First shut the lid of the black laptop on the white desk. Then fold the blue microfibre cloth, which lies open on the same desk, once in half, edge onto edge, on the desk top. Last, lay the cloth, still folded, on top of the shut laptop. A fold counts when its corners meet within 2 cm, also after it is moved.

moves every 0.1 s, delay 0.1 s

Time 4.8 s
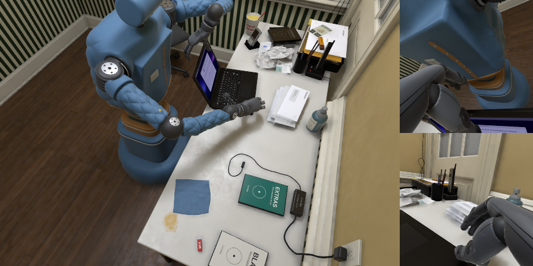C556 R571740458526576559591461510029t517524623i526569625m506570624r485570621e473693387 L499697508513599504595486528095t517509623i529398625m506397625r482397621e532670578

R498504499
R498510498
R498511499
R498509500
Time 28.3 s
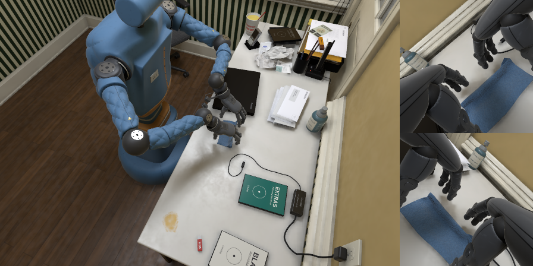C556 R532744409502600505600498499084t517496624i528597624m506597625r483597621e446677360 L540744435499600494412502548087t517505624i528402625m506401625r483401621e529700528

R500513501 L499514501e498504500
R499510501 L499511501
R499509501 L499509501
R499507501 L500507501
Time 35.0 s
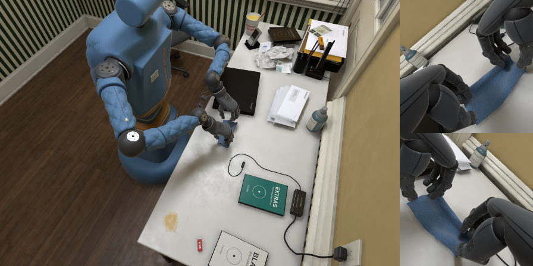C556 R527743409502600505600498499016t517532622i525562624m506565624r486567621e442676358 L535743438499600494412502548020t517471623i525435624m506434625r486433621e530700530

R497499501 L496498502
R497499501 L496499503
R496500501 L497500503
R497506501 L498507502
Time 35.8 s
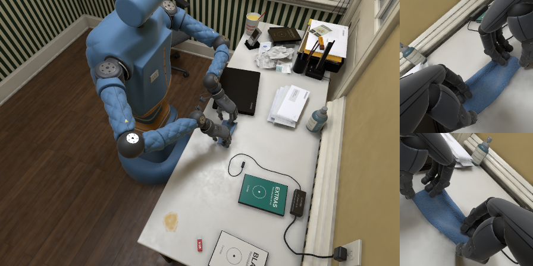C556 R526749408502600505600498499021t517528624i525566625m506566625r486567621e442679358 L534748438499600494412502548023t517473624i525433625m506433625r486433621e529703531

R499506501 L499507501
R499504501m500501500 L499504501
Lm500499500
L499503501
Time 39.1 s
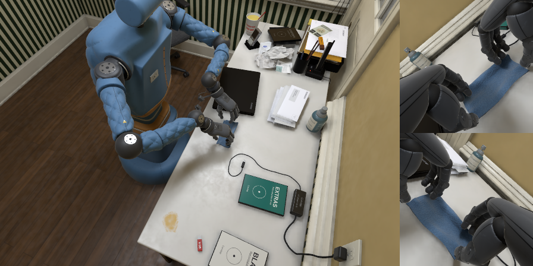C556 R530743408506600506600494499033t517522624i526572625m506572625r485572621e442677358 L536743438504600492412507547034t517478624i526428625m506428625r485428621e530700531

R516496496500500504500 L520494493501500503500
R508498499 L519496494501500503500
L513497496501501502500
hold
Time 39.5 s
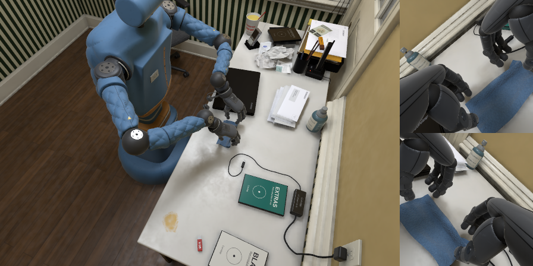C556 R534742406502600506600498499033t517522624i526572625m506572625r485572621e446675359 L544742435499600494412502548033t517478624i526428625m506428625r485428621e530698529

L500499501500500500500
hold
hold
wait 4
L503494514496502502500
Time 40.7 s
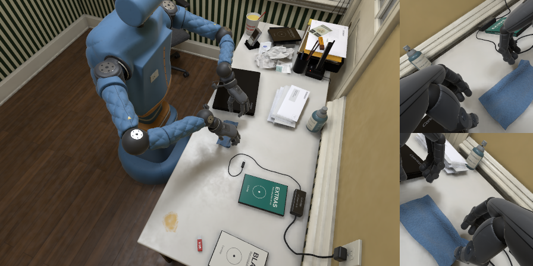C556 R534742407502600506600498499033t517522624i526572625m506572625r485572621e446675360 L548739448492597479417506555033t517478624i526428625m506428625r485428621e532699551

L509497534487508505500
L507498529489507504500
R499498500 L505498523491505504500
L503498513495503502500
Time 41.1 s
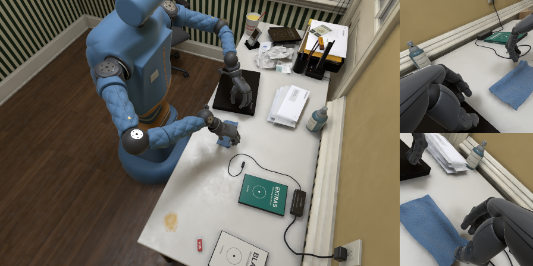C556 R534742407502600506600498499033t517522624i526572625m506572625r485572621e446675359 L551738460483592464423510562033t517478624i526428625m506428625r485428621e529699571

L501499504498501501500
hold
L499499500
R498499501r500501500 L498499499501500499500t500502500i500498500m500498500r500498500
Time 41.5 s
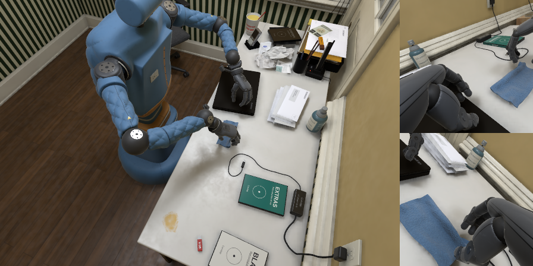C556 R534742406502600506600498499033t517522624i526572625m506572625r485572621e446675359 L551738461482591462423511563033t517478624i526428625m506428625r485428621e528699572

R492499503500500499500 L492499491504498498500t500503500i500497500m500497500r500497500e505500486
R485499504500500498500 L486499482507495496500e507502472
R482500504500500497500t500499500 L481499474510493494500e508504459
R483501504500500497500e489502496 L478499470511492493500e506504449
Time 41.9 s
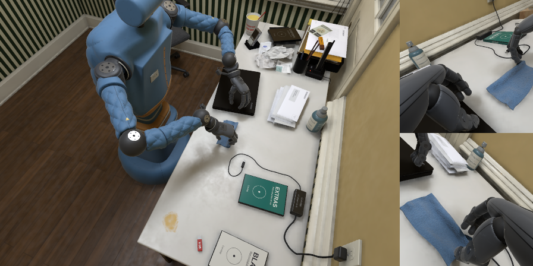C556 R529742408505600506600495499033t517522624i526572625m506572625r485573621e442676358 L546738454489595470420509559039t517481624i526426625m506425625r485425621e531700562

R486506503500500498500 L478500470511492493500e504502446
R491510502500500498500 L479501472511492493500e501500446
R495513502 L480504475510493494500e497500448
R498512501 L483507477509494495500
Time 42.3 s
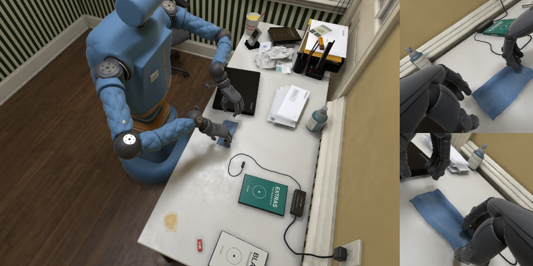C556 R525747408508600506600492499034t517521624i526572625m506572625r485573621e439679357 L538739442501599486414508551039t517481624i526426625m506425625r485425621e531701539

R499511501 L490514486506496497500
R499509501 L496519496
R500504502 L499518501
Rt500501500m500501500 L499514501
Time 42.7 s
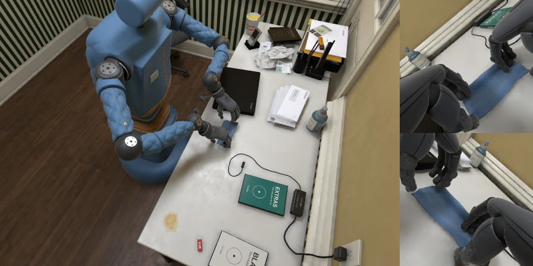C556 R525750408508600506600492499034t516520624i526572625m506572624r485573621e439681357 L536747438504600491412508548039t517481624i526426625m506425625r485425621e528704532

Rt501501500 L500511501
L500509501
R499502501
Rt501502500 L499502501
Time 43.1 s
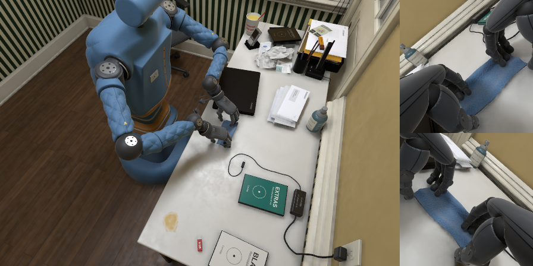C556 R525750408508600506600492499035t516521624i526572625m506572624r485573621e440681357 L536750438504600491413508548039t516481624i526426625m506425625r485425621e528706532

Rt502502500
hold
Rt501504500i500497500m500498500r500498500 Lt500496500i500504500m500503500r500503500
Rt501506500i500495500m500495500r500496500 L499502501500500499500t500494500i499506500m500505500r500506500
Ri500495500r500496500 Li499506500m500505500
Rt500505500i500495500m500495500r500496500 L500503502t501494500i499506500m500505500r500506500
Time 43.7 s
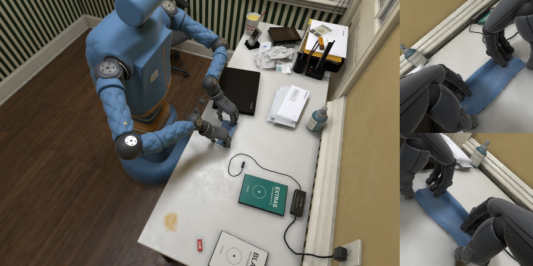C556 R525750409508600506600492499027t517524624i525567625m506568624r485569621e440681357 L535750438504600491413508548032t516478624i526431625m506429625r485430621e527706532

Rt500505500i500495500m500496500r500496500 Lt501494500i499506500m500505500r501506500
Rt500505500i499495500m500496500r500496500 Lt501494500i499506500m500505500r501506500
Rt500505500i499495500m500496501r500496500 Lt500493500i499506500m500505500r501506500
Rt500506500i499494500m500496501r500496500 Lt500493500i499506500m500505500r501506500
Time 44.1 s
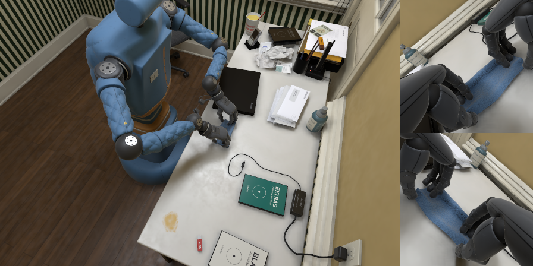C556 R525750409508600506600492499018t517528624i525561625m506563624r486565621e440681357 L535750438504599491413508548021t517475624i525438625m506435625r486437621e527706532

Rt500506500i499494500m500495500r500496500 Lt500493499i499507499m500505500r501506500
Rt500506500i499494500m500495500r500496500 Lt500492499i499507499m500505500r501506500
Rt500506499i499494499m500495500r500496500 Lt500493499i499506500m500505500r501506500
Rt500506499i499493499m500496500r500496500 Lt500494500i500505500m500505500r501506499
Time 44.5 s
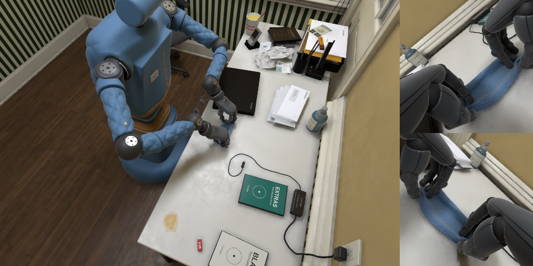C556 R526750409508599506600492499005t517534624i524554625m506557624r486560621e440681357 L536750438505599491413509548006t517467624i524446625m506442624r487445622e527706532

Rt500506499m500496500r500495500 L499502502t500495500i499506499m500504500r501506499
Rt500505500i500494499m500496500r500495500 Lt500495500m500504501r501506500
Rt500502499i500498499m500501500r501494500 Lt500493500m500499501
Rt501510497i499493498m500498499r501492500 Lt501494499m500501500
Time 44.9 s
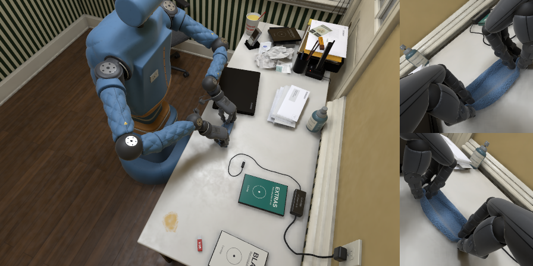C556 R526750409509599506600491499002t516535624i524551625m506555624r487553621e440681357 L536750438505599490413509548002t516465625i524448625m506444625r487452621e528706532

Rt502517494i499490496m500495498 Lt502487495i499508497m500504498
Rt502521493i499489495m500494498 Lt502481493i499513496m500506498
Lt503479493i499514495m500507498
Lt503480493
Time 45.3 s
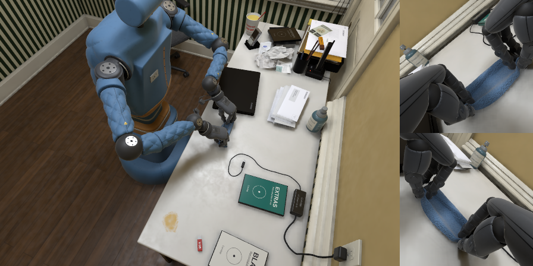C556 R526750409509599506600492499000t516537624i524552625m506555624r487547621e440681357 L536750438505599490413509548000t516463624i524449625m506445624r487453621e528706532

hold
Ri499487495
hold
R498501500 L499502502
R498499500 L499500502
R499497501500500500500 L499497501500500500500
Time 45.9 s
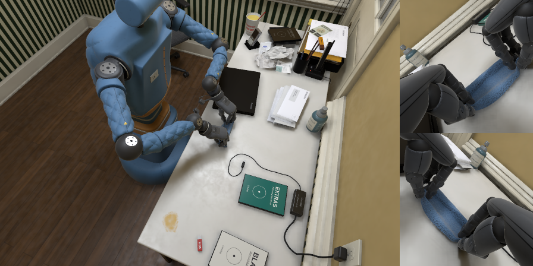C556 R526750409508599506600492499000t516537624i524551625m506555624r487547621e440681357 L536750438505599491413509548000t516463624i524449625m506446625r487453621e528706532

L499497501
R499498501
R499498501
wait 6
R499498501t502516494i499490496m500497498r500503500 L499498501t503483494i499510496m500503498r500497500
R498497501t501504498i500502500m500505500r499511501 L499497502t502495497i500498499m500494499r499493500
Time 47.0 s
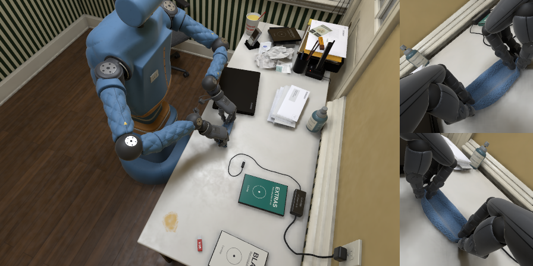C556 R526750409508599506600492499000t516537624i524551625m506555624r487547621e439681357 L536750438505599491413509548000t516463624i524449625m506446625r487453621e528706532

R498496501t501490500i501514501m500513501r498520501 L498496502t501510499i501486501m500485500r498483501
R498495501t501485500i502519500m500516501 L498495501t501516500i502482500m500485500r498482500
R499492502t501484500i502517499m500512500r499508499 L499491501t501517501i502483500m500488501e503494499
R500488501t500492500i501509499r499507499 L500487501t500509500i501491499r499491499e504491498
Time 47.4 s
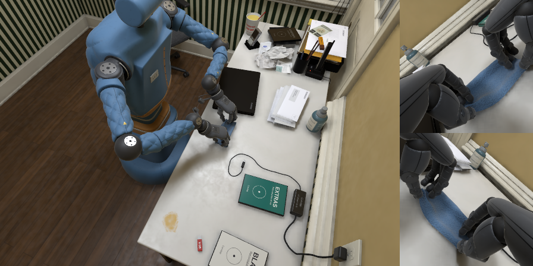C556 R525748409508599506600492499024t517527624i525566626m506569625r486566622e439680357 L535748438505599491413509548024t517473624i525434626m506432624r486435621e528704532

R504485500500500501500 L505485499501500501500t500503500i500497499m500498500
R508485499500500503500 L510486497501500502500r500496500
R514489497499500504500 L515490495502500504500
R516495496499500504500 L516495495502500504500
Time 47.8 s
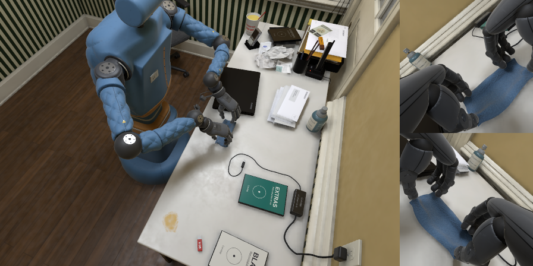C556 R528743408506600506600494499034t517522624i526572625m506572624r485571621e442676358 L538743437503600492413506548034t517479624i526428625m506428625r485428621e530701531

R510497498500500503500 L510497497501500503500
hold
R499498501 L499498501
hold
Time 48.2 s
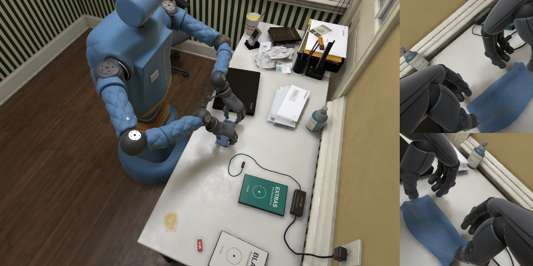C556 R531742407502600506600498499034t517522624i526572625m506572624r485572621e444675359 L542742436499600494412502548034t517479624i526428625m506428625r485428621e530700530

hold
hold
R499499500
hold
hold
